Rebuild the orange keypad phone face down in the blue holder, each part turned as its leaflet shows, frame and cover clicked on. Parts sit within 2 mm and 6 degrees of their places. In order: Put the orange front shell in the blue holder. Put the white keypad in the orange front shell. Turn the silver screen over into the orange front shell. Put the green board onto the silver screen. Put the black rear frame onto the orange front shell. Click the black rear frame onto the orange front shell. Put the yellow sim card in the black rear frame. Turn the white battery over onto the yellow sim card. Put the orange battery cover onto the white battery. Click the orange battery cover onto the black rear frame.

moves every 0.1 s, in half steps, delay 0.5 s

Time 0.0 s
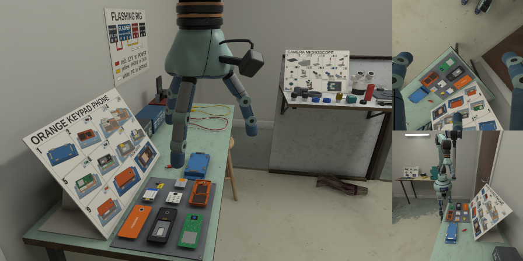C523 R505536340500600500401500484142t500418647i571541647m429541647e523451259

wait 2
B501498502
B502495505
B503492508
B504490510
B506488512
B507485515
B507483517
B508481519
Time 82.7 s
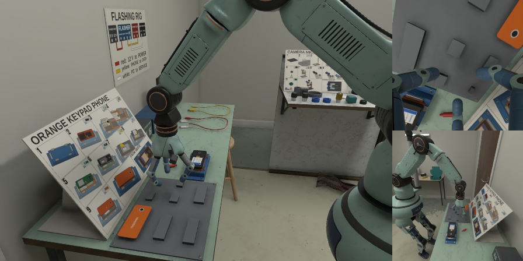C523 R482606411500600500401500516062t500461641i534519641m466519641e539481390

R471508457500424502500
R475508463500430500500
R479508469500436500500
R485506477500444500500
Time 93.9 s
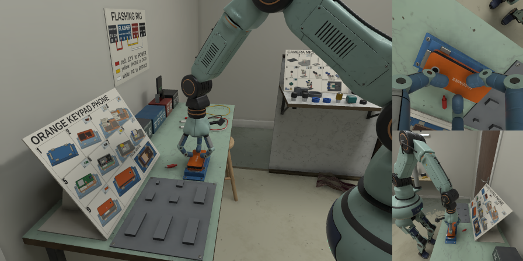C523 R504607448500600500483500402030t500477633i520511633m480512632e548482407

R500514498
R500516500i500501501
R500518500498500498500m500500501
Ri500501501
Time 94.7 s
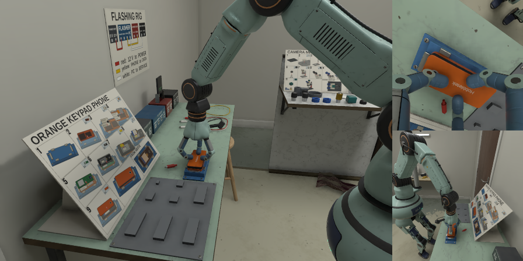C523 R504610448500600501483500402030t500477632i520511631m480512632e547483408

R500488500t500501501i499499500m502499500
R500478500t500496503i506504504m494503504
R500474500
R500478500m495503502
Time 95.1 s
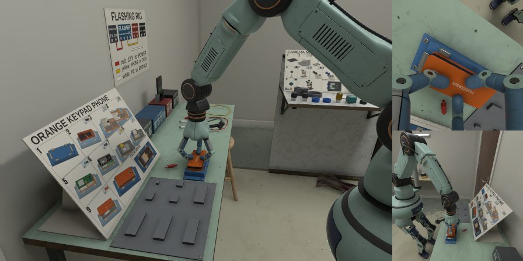C523 R504610448500600500483500402024t500479631i517510630m483510630e547484409

R500484500
R500490500
R500494500
hold
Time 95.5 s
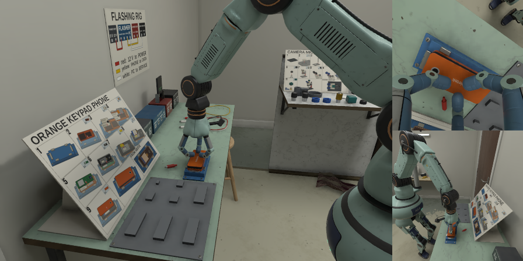C523 R504607448500600500483500402023t500479632i517509631m484510631e548482408

hold
hold
R508484494t500490501i510506503m490506503
R518466489t500487505i513507507m487507507
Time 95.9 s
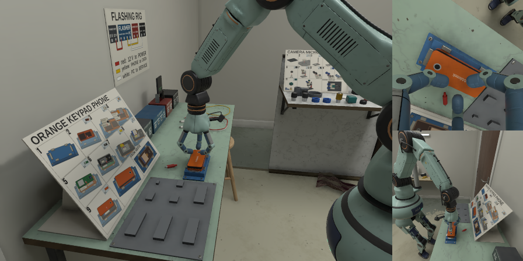C523 R504604448500600500483500402030t500477633i520512633m480512632e549480407

R527452483t500487506
R531444481
R531442481500500500500
R527448483
R521460485
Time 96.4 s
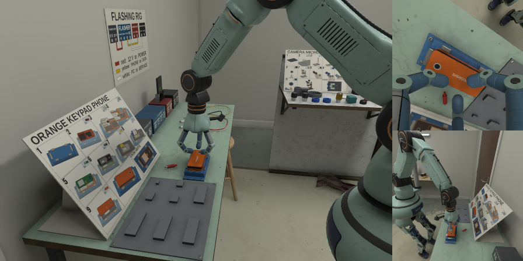C523 R504602447500600500483500402033t500475633i521513633m479513633e550479406

R514470488
R508484494
R504494498
hold
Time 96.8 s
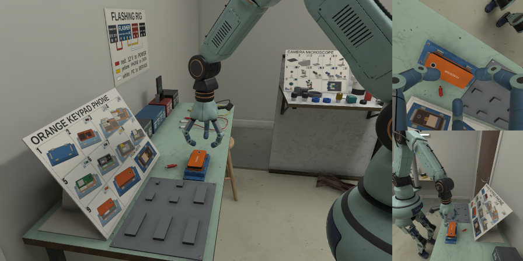C523 R511591443500600500482500402058t500463639i532519640m468518639e558469400

hold
R500500500
hold
hold
